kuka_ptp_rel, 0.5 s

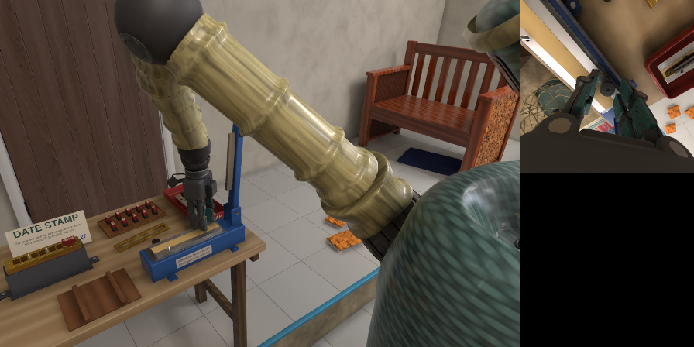R joints 134 2 -58 123 58 -44 110, 428 -624 95, -1 0 -100, -47 -88 1, 35. Torso joints 582. Base. Camera 415 259 695, -16 -87 -46, -98 18 0

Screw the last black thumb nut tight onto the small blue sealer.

PTP_REL {A1 1.20, A2 -1.57, A3 -1.40, A4 0.07, A5 -1.58, A6 -1.46, A7 0.69}
